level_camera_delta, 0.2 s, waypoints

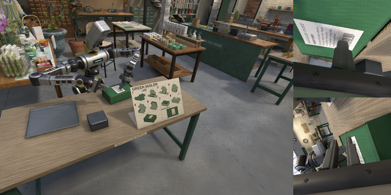R -269 653 1050, 88 42 20, -41 91 -10, 16. L -180 704 1157, -39 87 -30, 61 0 -79, 0. Base. Camera 806, 4 56 83, 100 -7 0

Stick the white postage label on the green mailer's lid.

R500500500500500500500 L503512496500500500500 B500500500
